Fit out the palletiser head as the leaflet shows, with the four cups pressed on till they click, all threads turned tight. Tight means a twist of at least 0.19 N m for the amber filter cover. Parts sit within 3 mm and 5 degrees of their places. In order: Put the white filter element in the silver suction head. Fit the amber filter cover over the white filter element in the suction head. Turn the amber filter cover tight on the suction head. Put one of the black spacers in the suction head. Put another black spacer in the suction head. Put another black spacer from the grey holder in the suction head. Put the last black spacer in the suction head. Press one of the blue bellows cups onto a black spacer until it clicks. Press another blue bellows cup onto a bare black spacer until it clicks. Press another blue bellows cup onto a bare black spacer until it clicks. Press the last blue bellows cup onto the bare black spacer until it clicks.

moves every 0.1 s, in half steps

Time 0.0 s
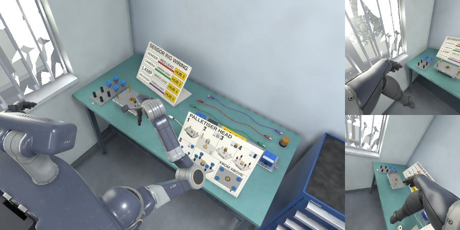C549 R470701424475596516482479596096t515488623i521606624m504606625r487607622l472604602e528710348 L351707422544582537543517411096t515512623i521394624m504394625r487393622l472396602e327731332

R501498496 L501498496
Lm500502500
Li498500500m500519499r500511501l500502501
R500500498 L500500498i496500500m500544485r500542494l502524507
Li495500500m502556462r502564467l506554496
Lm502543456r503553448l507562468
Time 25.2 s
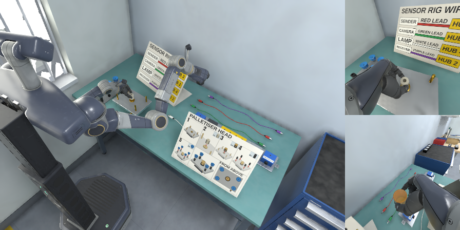C549 R552710501518581556595500469023t515520624i515572625m506545563r490543556l478542551e490716423 L444768520551586502504499400009t515471624i515438625m506455563r490457556l478458551e357757455

hold
hold
L498506500
L498510500
L496508499
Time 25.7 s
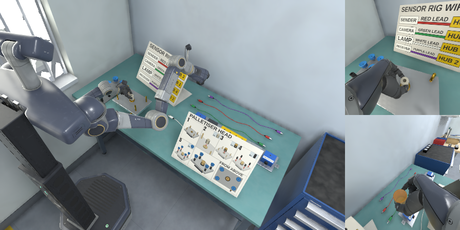C549 R552710501518581556595500469023t515520624i515572625m506545563r490543556l478542551e490716423 L445770520551586502504499400009t515471624i515438625m506455563r490457556l478458551e356757455

L496504499t502485496i503514495
L498504500t501495499i501505499
Lt500501500i500499500
Lt500502500i499498500
Lt499503500i499497500
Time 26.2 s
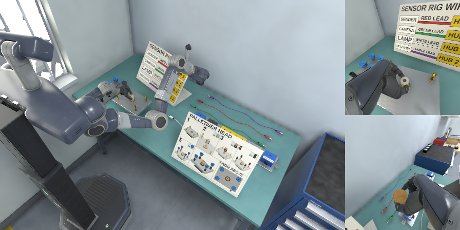C549 R552710501518581556595500469023t515520624i515572625m506545563r490543556l478542551e490716423 L445770520551586502504500400012t515473624i515436625m506455563r490457556l478458551e356757455

Lt500504500i500496500
Lt500506500i500492500m500501505r500502504l500502503
Lt500503500i500494500m500501504r500501503l501503505
R490498499500498500500 L496494497t500504500i500494500m500502508r500502507l501502506
R476500501500494500500 L496482497m500500506r500500504
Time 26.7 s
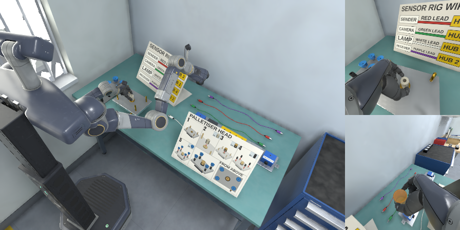C549 R551710501517581556595500470023t515520624i515572625m506545563r490543556l478542551e490716423 L444770520551586502504499400021t515478624i515428626m506457569r490459561l479461556e356757455

R455502506500490500500 L490470501m500500506r500500504l500500504
R428504512502480500500 L469462506500496500500m500499504r500500502l500501502
R401508516502470500500 L442464510500490500500r500500502l500500502
R385510516500460500500t500520495e482540485 L417474515500486498500
R376514519502452500500e482538483 L402486519502482498500r500500502l501500501
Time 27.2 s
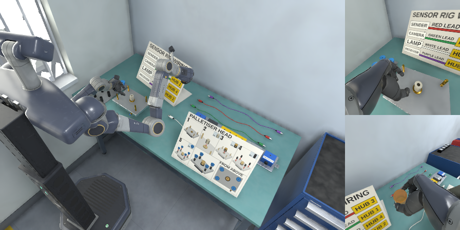C549 R526712505502581559600500497023t514520624i515572625m506545563r490543556l478542551e486725421 L431761523552585506512500401024t515480624i515426626m506456574r490459565l478461559e353758454

R376518521502448502500e478538485 L398494520502478498500r500501501
R376522521502446502500e477536489 L400498520500476498500r500501501
R376524523502444500500e475534488 L400502520500476500500
R378528523502440500500e475532490 L398506520500474500500
R378530523502440502500e475530492 L398508520500474498500
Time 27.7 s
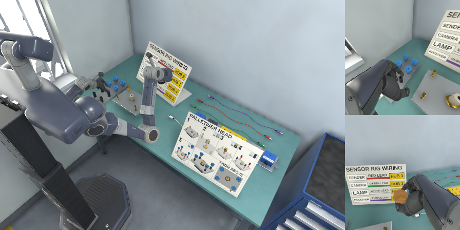C549 R492720512471580553588501547023t513520624i515572625m506545563r490543556l478542551e480735417 L403762529550585519535500406024t515480624i515426626m506456574r490460566l479461560e339760447

R380536522504440503500e475528494 L400512520500474498500
R382542522504442503500e474526496 L402514521502476500500
R386550522502444502500 L406518521502478500500
R390558523502446500500 L412522522500482500500
R398568520502450500500t503520495 L429526520500486500500
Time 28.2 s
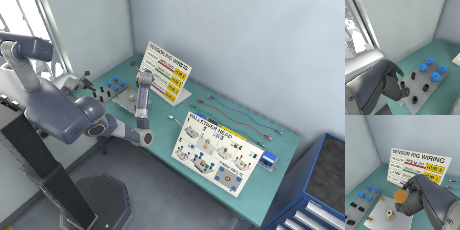C549 R459734517447579532551500586023t513520624i515572625m506545563r490543556l478542551e472742417 L377767535546584529553500415024t515480624i515426626m506456574r490460566l479461560e329760439

R413576516502458502500 L451532515500488500500
R436578513502466502500 L472534510500492500500
R460572509502474500500 L489528505502496500500
R479560503502482500500 L500518502
R492542499502490500500e493506491
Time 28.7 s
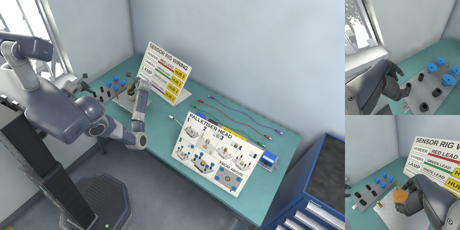C549 R446753520440578517527500596023t514520624i515572625m506545563r490543556l478542551e465748415 L372774538544584532557501418024t515480624i515426626m506456574r490460566l479461560e326759436

R498526498e499502492
R500510498500500500500
hold
R498498498500500500500
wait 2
R500498498
hold
L500500498
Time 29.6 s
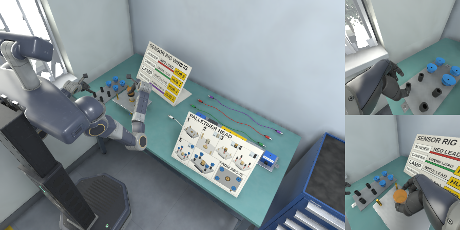C549 R446755519439578517526499597023t514520624i515572625m506545563r490543556l478542551e465748414 L372774538544584532557501418024t515480624i515426626m506456574r490460566l479461560e326759436

hold
hold
R500502498 L500498498
R500506498
R500510498
R500514498
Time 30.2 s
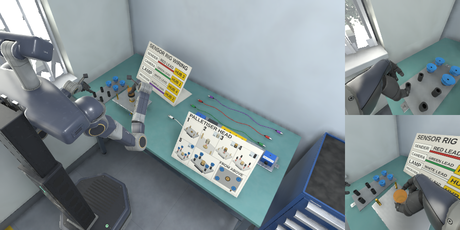C549 R446757520439578517526499597023t514520624i515572625m506545563r490543556l478542551e464748414 L373774538544584532557501418024t515480624i515426626m506456574r490460566l479461560e326759436

R500520498
R498524498
R498528498
R498532498
R500528498
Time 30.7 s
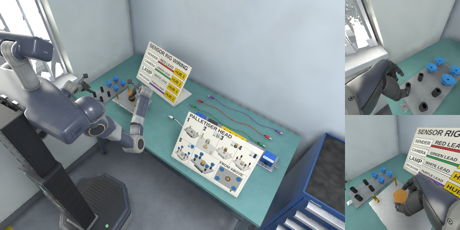C549 R446765519439578517526499597023t514520624i515572625m506545563r490543556l478542551e462750412 L373774538544584532557501418024t515480624i515426626m506456574r490460566l479461560e326759436

R500522498
R498518498
R498512498500502500500
R498508498500514500500
R497508495498532500500
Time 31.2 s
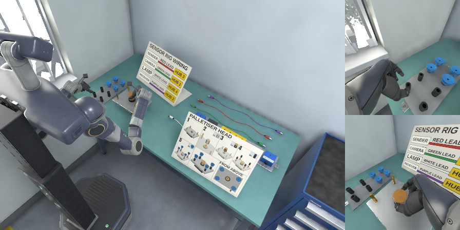C549 R447767519441577522533499594024t516519624i515571625m506545563r490543556l478542551e459752410 L373774538544584532557501418024t515480624i515426626m506456574r490460566l479461560e326759436

R493508493498554500500
R491508493498570500500
R491508493498576500500
R491508493498578500500
R489508494498580500500
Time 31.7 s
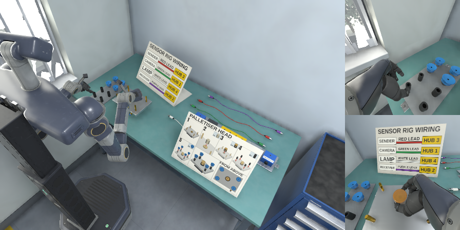C549 R446768518466578553585500553024t516520624i515571625m506545563r490543556l478542551e443759404 L372774538544584532557501418024t515480624i515426626m506456574r490460566l479461560e326759436

R488508496498582500500
R488510496500584500500e509488564
R490508499500586500500e512476590
R490508501500586500500e499464611
R490508503498588500500
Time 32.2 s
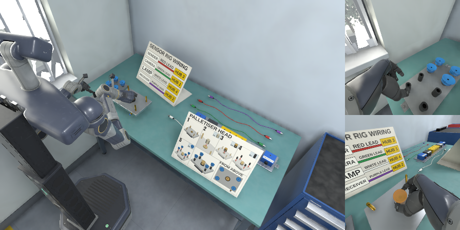C549 R446768518515577562597500477024t516519624i515571625m506545563r490543556l478542551e442754422 L372774538544584532557501418024t515480624i515426626m506456574r490460566l479461560e326759436

R491506505498586500500
R493506507500584500500e433444604
R495506505500572500500e424450580
R495506503498552502500t502520496i502482495e436458556
R498506502498532502500t501509499i501491499
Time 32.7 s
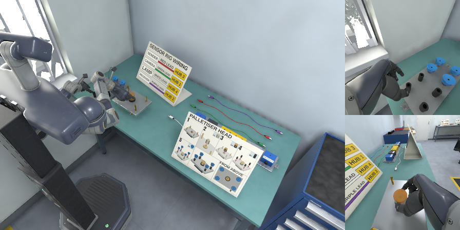C549 R445768519549577541565499424023t515520624i515572625m506545563r490543556l478542551e427741446 L372774538544584532557501418024t515480624i515426626m506456574r490460566l479461560e326760436

R500506500500516502500t500499500i500499500
Rt499497500i500501500
Rt499496500i500502500
Rt500496500i500503500
Rt500493500i500509499m500499503r500499502l500499502
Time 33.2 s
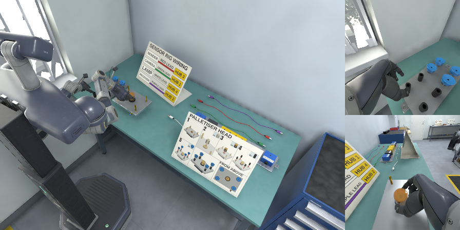C549 R445769519550578538562499421030t514516624i515575626m506545563r490543556l478542551e425739449 L372774538544584532557501418024t515480624i515426626m506456574r490460566l479461560e326760436

Rt500495501i500508500m500498507r501497504l500499503
Ri500505500m500498507r500498506l501498505
Rm500499507r500499503l501499503
R503498496t501500500m500500505r500500502
Rr500500502l500500502
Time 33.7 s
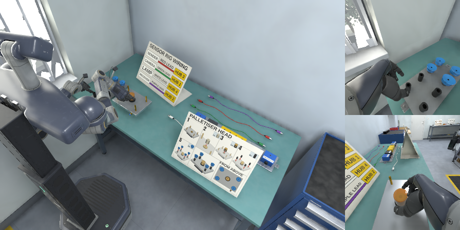C549 R445768519550578539562500421036t515511625i515582626m506543573r490540562l478540556e425739448 L372774538544584532557501418024t515480624i515426626m506456574r490460566l479461560e326759436

hold
Rr500500502
Rm500500501r500500502l500500502
R501498496500494502500r500500502e493508489
R503498494499466506500r500500502e510536459
R507496493496438514500l501499501
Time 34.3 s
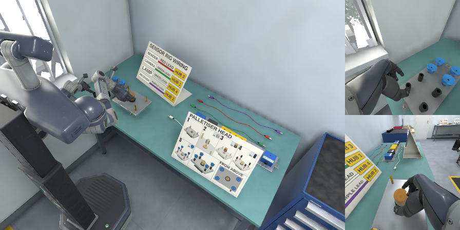C549 R445768519543579543570501429036t515511624i515582626m506543574r490540565l478540559e426743444 L372774538544584532557501418024t515480624i515426626m506456574r490460566l479461560e326759436

R513494494487418524500
R514496498475408535500
R514498504464404537500
R513500508457404534500
R510500514450404527500
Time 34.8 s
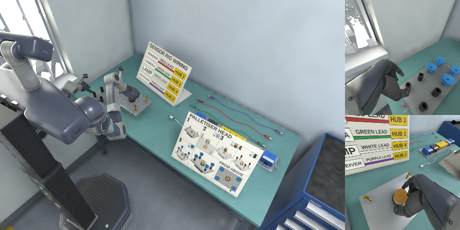C549 R446769519480593529598521502036t515511624i515582626m506543574r490540566l479539560e438750433 L373774538544584532557501418024t515480624i515426626m506456574r490460566l479461560e326759436

R504500515449402521500
R498500512458398510500
R497500508471394502500
R495498503486390498500
R492498501496388497500
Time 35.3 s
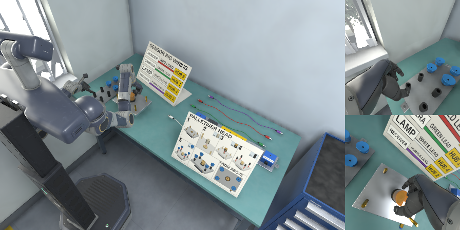C549 R446769520476592468555540573036t515511624i515582626m506543574r490540566l479539560e447740444 L372774538544584532557501418024t515480624i515426626m506456574r490460566l479461560e326759436

R492500499502388500500e528490500
R492498499502388500500e530486504
R492498497502388500500
R491500495500388500500
R493498495500390500500
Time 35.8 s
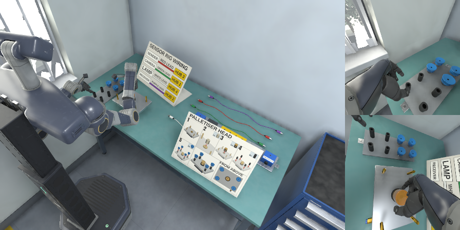C549 R445769520516592464462540584036t515511624i515582626m506543574r490540566l479539560e453736445 L373774538544584532557501418024t515480624i515426626m506456574r490460566l479461560e326759436

R493498493500390500500
R495500489500388502500
R497500490500388502500
R497498490502388500500
R500498488502388500500
